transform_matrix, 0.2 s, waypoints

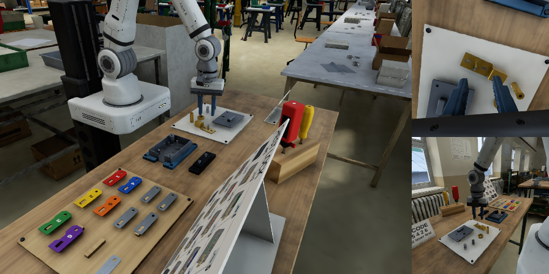R 434 37 73, 1 0 -100, -94 -33 -1, 34. Base. Camera 843 -729 490, -40 75 -52, 87 48 2
matrix: 0.330 -0.944 0.007 0.434 -0.944 -0.330 -0.001 0.037 0.003 -0.007 -1.000 0.073; gripper: 0.034
base: 0.000 0.000 0.000

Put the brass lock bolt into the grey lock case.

matrix: 0.605 -0.796 0.002 0.425 -0.796 -0.605 -0.006 0.038 0.006 0.002 -1.000 0.073
